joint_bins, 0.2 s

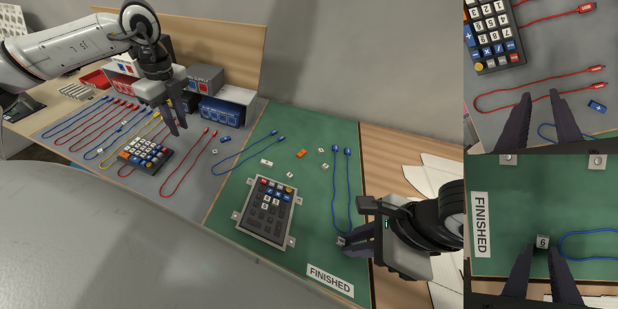R joints 88 59 -98 134 82 -83 -9, 318 -210 15, 0 0 -100, 100 -9 0, 24. L joints 91 70 -79 114 -85 101 -51, 398 336 126, 0 0 -100, 100 -9 0, 29. Torso joints 297. Base. Head 25 52. Camera 138 32 458, 56 26 -79, 42 -91 0

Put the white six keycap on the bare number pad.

127 128 127 128 127 129 128 48 128 128 128 128 128 128 128 58 128 128 128 128 128 128
